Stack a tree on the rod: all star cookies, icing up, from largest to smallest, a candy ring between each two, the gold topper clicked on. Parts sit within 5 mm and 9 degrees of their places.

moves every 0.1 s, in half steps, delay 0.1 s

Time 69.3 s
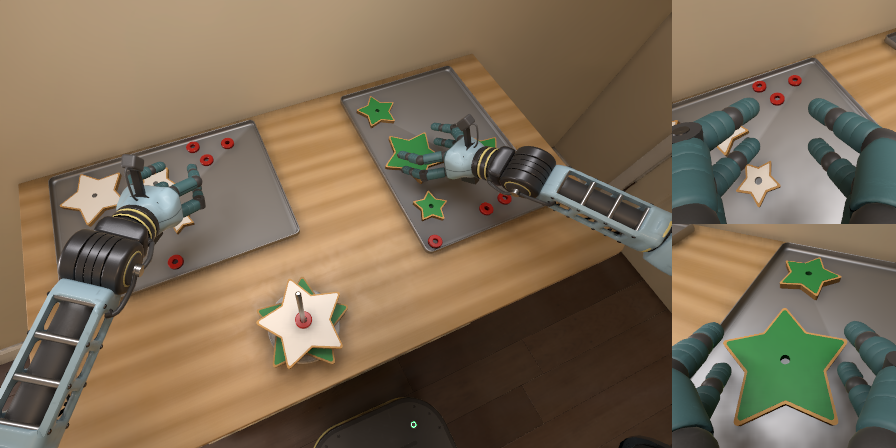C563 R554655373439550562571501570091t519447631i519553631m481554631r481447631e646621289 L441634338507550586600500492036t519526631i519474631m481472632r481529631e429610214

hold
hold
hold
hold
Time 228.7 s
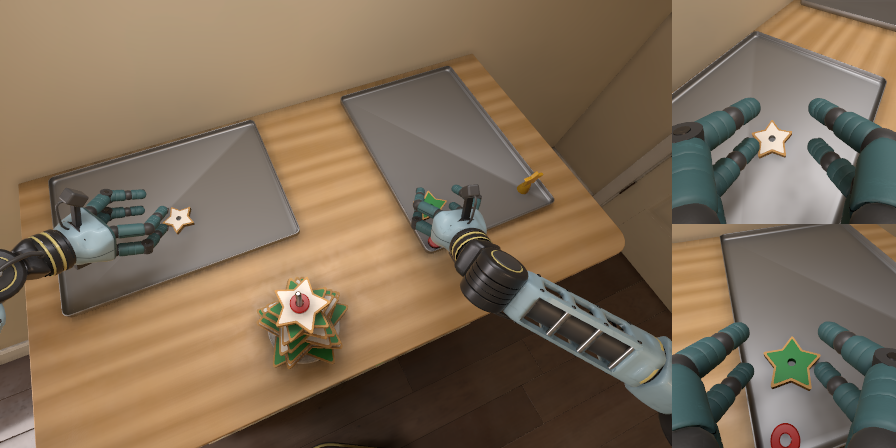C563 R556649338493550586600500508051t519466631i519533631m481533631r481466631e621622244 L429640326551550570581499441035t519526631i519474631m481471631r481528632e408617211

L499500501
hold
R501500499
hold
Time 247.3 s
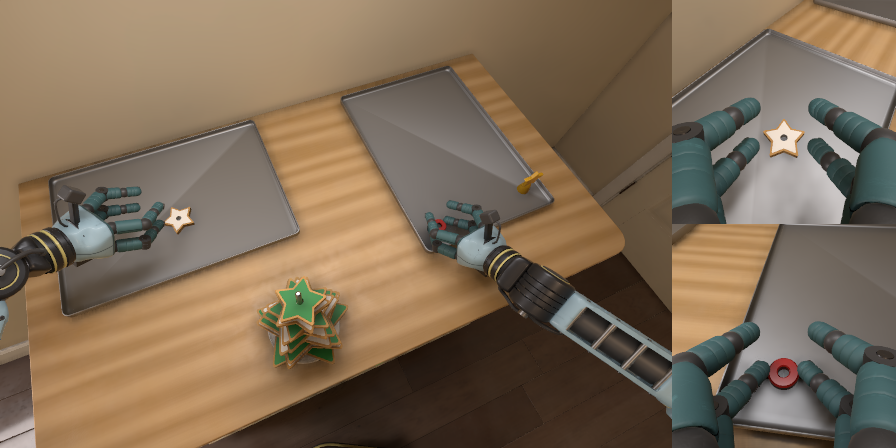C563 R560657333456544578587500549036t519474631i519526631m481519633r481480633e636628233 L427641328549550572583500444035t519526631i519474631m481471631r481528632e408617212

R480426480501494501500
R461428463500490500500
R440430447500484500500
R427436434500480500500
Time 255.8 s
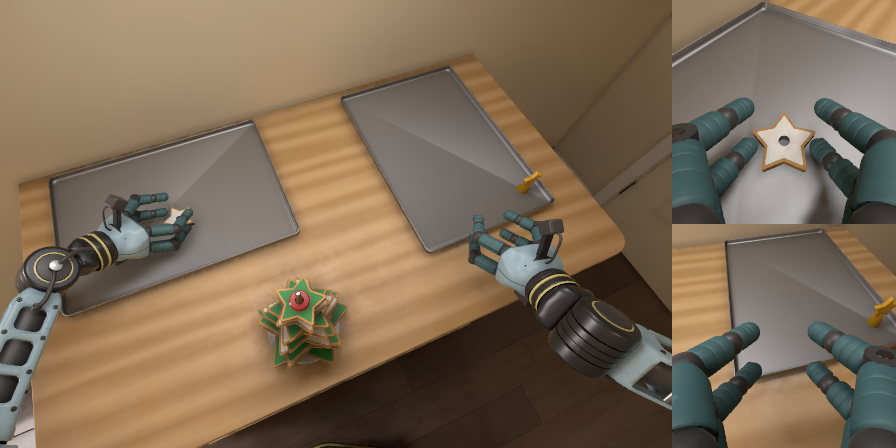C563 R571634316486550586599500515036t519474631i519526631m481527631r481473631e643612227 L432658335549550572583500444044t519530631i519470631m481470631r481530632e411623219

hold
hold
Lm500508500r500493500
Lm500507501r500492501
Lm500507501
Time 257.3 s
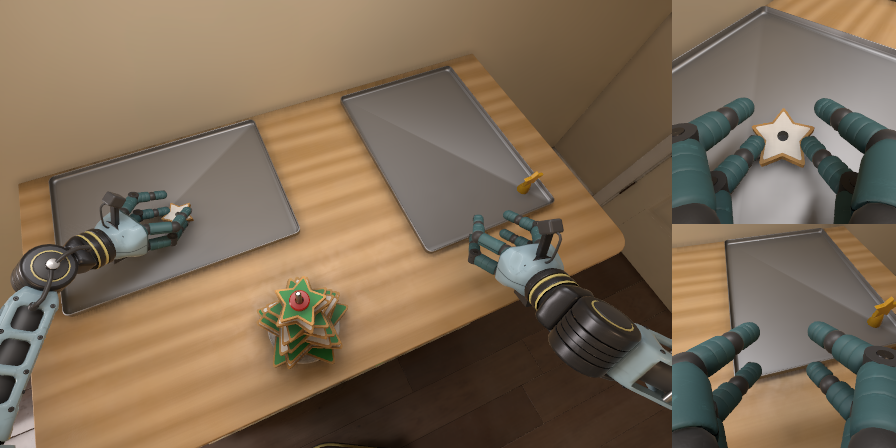C563 R571634316487550586599500515036t519474631i519526631m481527631r481473631e643612228 L432654335549550572583500444044t519530631i519470631m481476635r481522634e411623219

L537426464500518500500
L556428448500526500500
L567432437500534500500
L573436431499538501500
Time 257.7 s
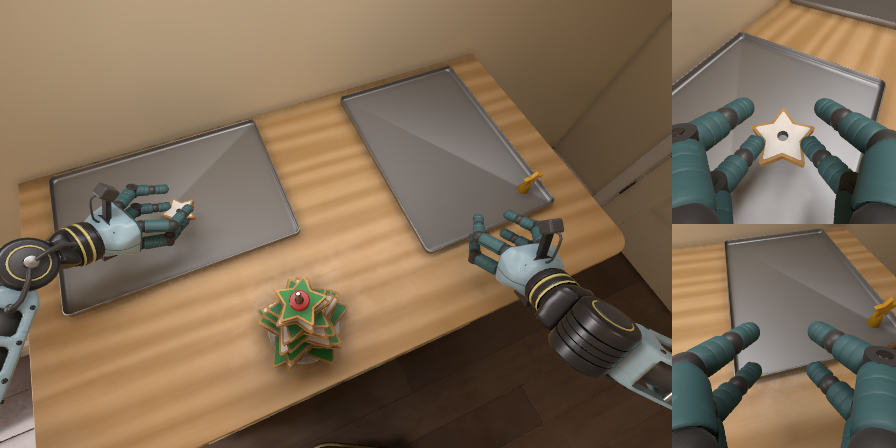C563 R571634316486550586599500515036t519474631i519526631m481527631r481473631e643612228 L437643330555550567578500437044t519530631i519470631m481476635r481522634e409619216

L574436430499538501500
L575436428500538500500
L575436428500538500500
L575436428500540500500
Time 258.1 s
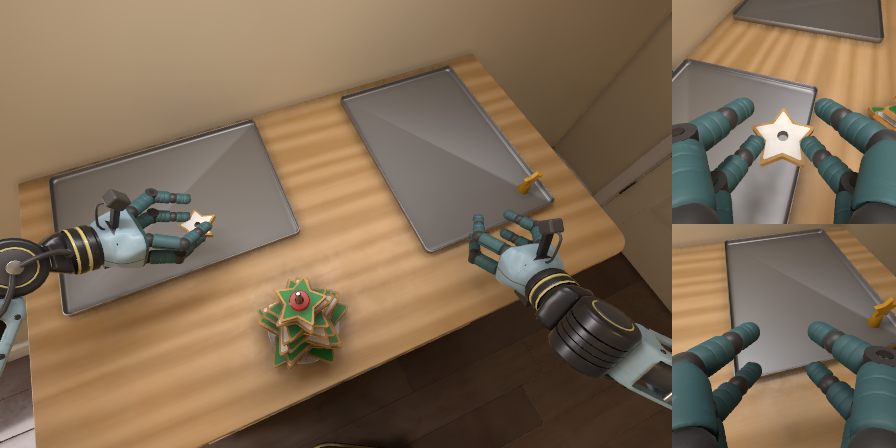C563 R571634316486550586599500515036t519474631i519526631m481527631r481473631e643612228 L452631316569551552560500420045t519530631i519470631m481476635r481522634e408616212

L575436428500540500500
L577438430500540500500
L577436430499538501500
L577436430499538501500e510498527
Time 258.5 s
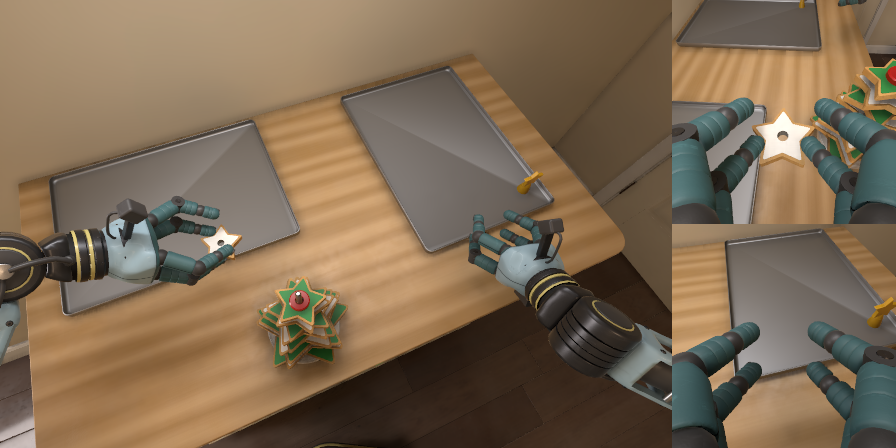C563 R571634316487550586599500515036t519474631i519526631m481527631r481473631e643612228 L464621305578551537542501409045t519530631i519470631m481476635r481522634e408615212

Re499498499 L575436428500538500500e510494530
L573440431500538500500e512496535
L560450444500532500500e512500533
L546462458499524499500
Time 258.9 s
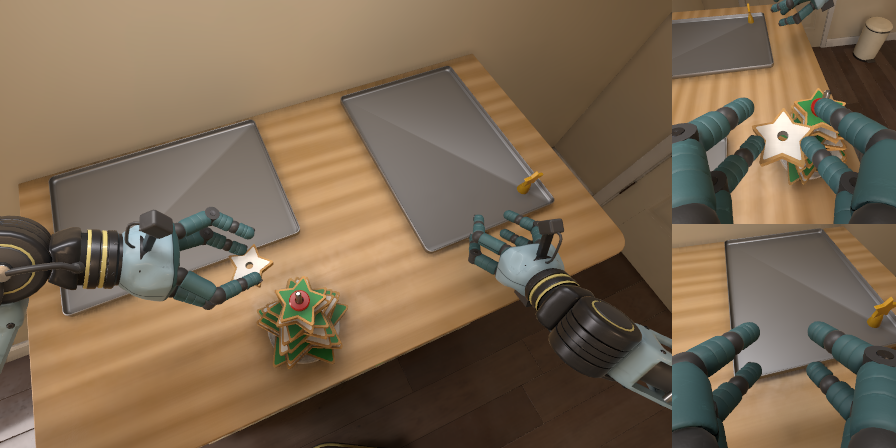C563 R571634316487550586599500515036t519474631i519526631m481527631r481473631e643612228 L478609291584552516519501402045t519530631i519470631m481476635r481522634e410615217

L526478475499514499500
L513490487
hold
hold
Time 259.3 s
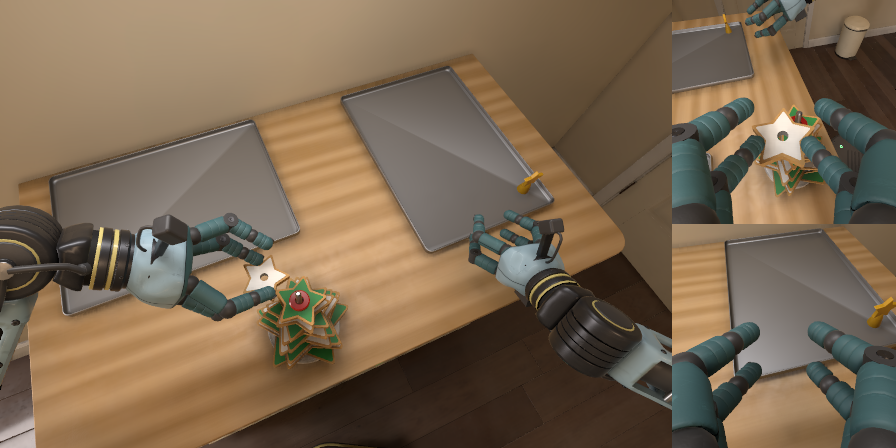C563 R571634316486550586599500515036t519474631i519526631m481527631r481473631e643612228 L483606287585552509511500401045t519530631i519470631m481476635r481522634e411615220

hold
L518500490
L537500483501500499500
L550502479
L550504479500500497500
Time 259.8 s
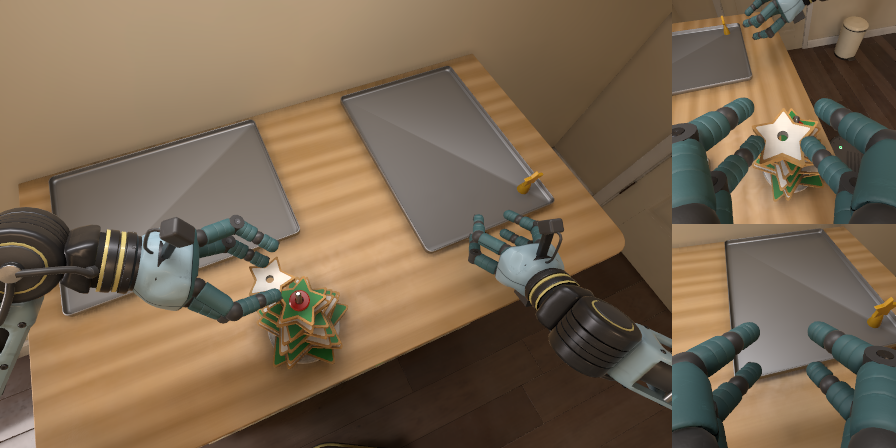C563 R571634316487550586599500515036t519474631i519526631m481527631r481473631e643612228 L485606286585552509511500401045t519530631i519470631m481476635r481522634e411615220

L535506485
L521508490
L509510494
L504512496
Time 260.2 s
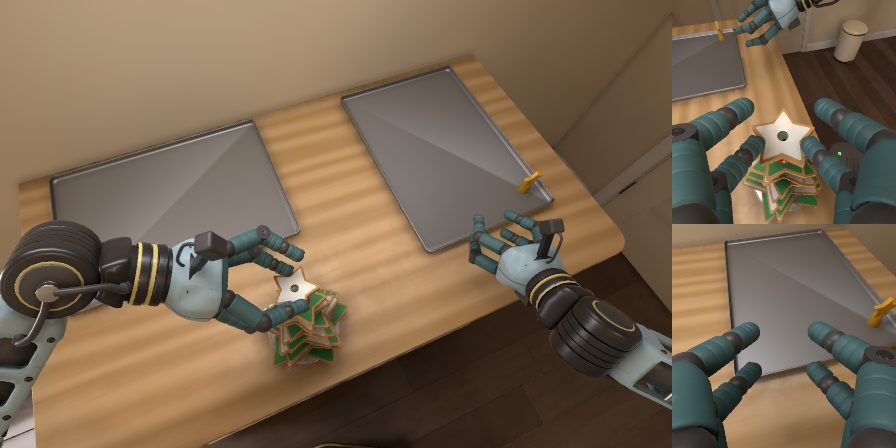C563 R571634316486550586599500515036t519474631i519526631m481527631r481473631e643612228 L492607284586551509511500401045t519530631i519470631m481476635r481522634e411615221

L503514497
L501516499
L500526497
L500532497
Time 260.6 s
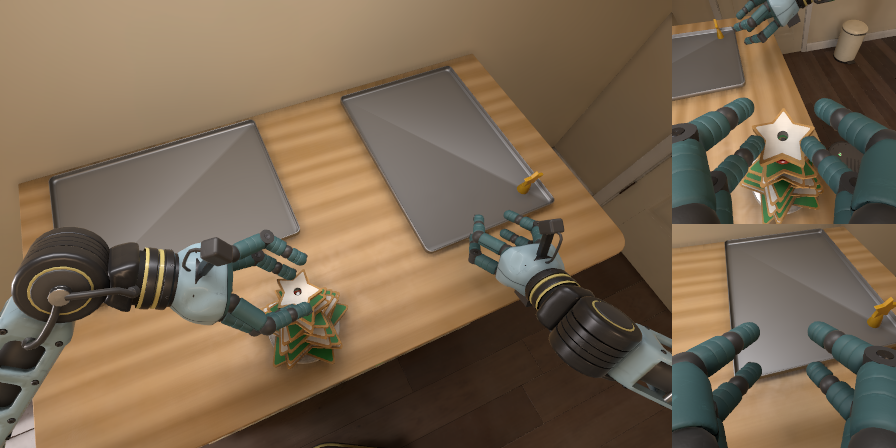C563 R571634316486550586599500515036t519474631i519526631m481527631r481473631e643612228 L493609284586551509511500401045t519530631i519470631m481476635r481522634e411615219

L500532497
L501526499
hold
hold
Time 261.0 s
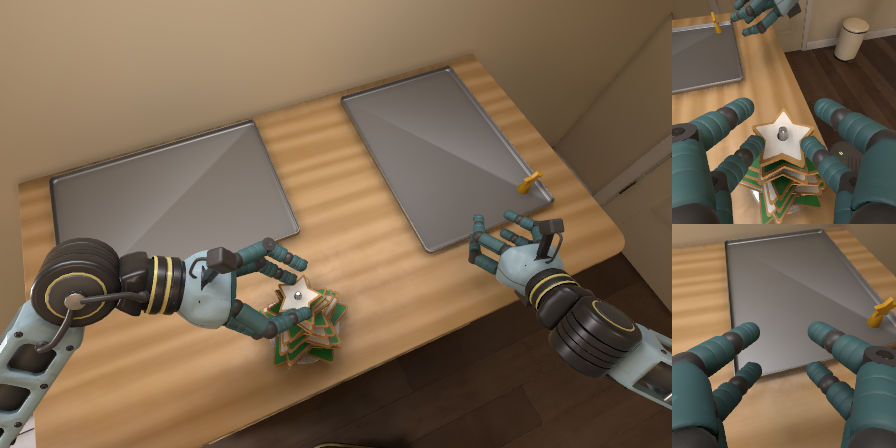C563 R571634316486550586599500515036t519474631i519526631m481527631r481473631e643612228 L493615284586551509511500401045t519530631i519470631m481476635r481522634e410616217

L500500497
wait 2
Lm500492500r500509500
Lm500488500r500512500
Lm500487500r500512500
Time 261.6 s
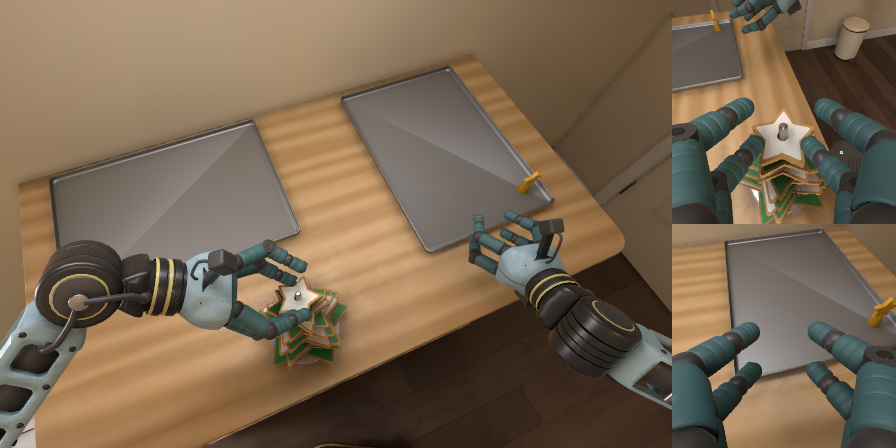C563 R571634316486550586599500515036t519474631i519526631m481527631r481473631e643612228 L493616284586551509511500401045t519530631i519470631m481475635r481523634e410616217

Lm500492499r500509499
Lm500497498r500504498
Lm500498498
Lm500500498r500500498
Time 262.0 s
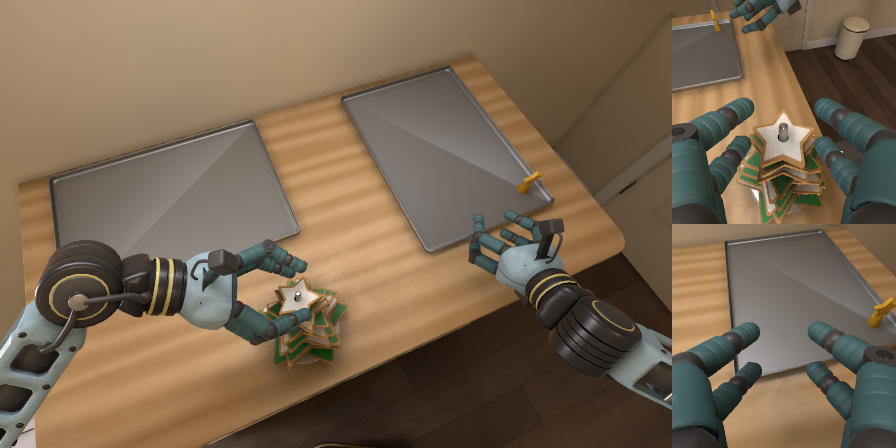C563 R571634316486550586599500515036t519474631i519526631m481527631r481473631e643612228 L493616284586551509511500401045t519530631i519470631m481464634r481535634e410616217

Lm500501498r500499498
Lm500502498
Lm500502498
hold
Lm500501500
hold
R503500500t500494500i500506500m500505500r500495500 L500496497
R515504510t500489500i500510500m500509500r500491500 L500476497
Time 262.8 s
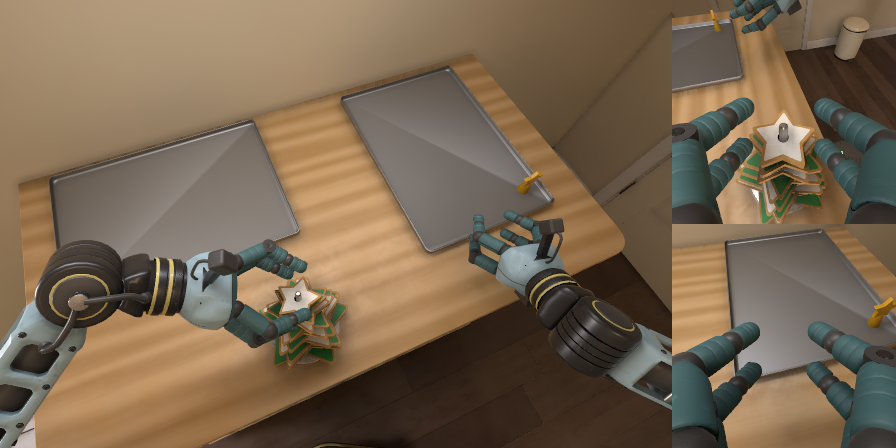C563 R571634316486550586599500515036t519474631i519526631m481527631r481473631e643612228 L493616284586551509511500401045t519530631i519470631m481466631r481534631e410616217

R535508524501498501500 L493456499
R558512541503496500500 L465448504500496500500
R577516556503494500500 L442452515500490500500
R587518566503494500500 L453464543500476500500
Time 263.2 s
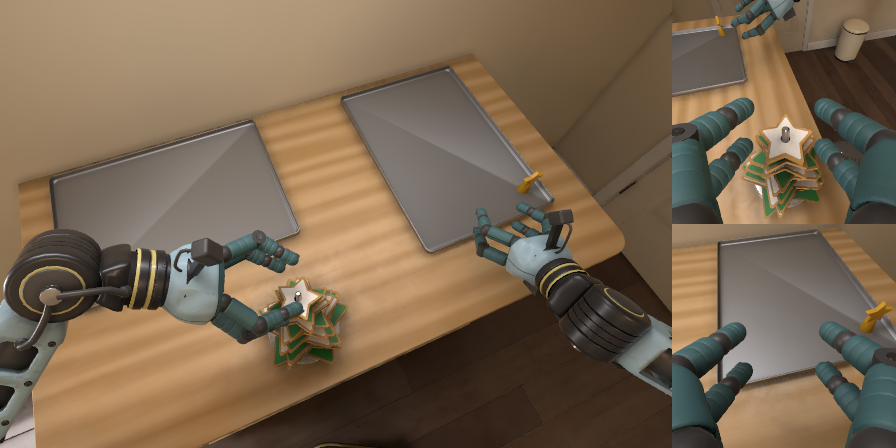C563 R578636321485549586599500517055t519464631i519535631m481535631r481465631e645613226 L489609284585551510512500401045t519530631i519470631m481466631r481534631e410615218

R590520569503494500500 L482474573500466500500
R591520570503494500500 L508480593500458500500
R594522570503494500500 L518482603501456499500
R593520569503494500500 L519480602501454499500
